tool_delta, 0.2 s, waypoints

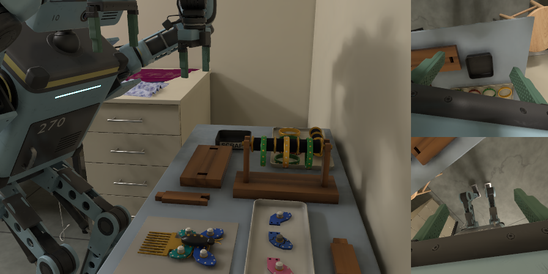R -205 97 944, 0 100 0, -50 0 -87, 110. L -33 205 1206, 0 100 0, 50 0 87, 110. Base. Camera 431, -1 33 95, 100 2 0

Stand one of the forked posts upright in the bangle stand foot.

R500501500500500500500 L500499500500500500500 B516478514
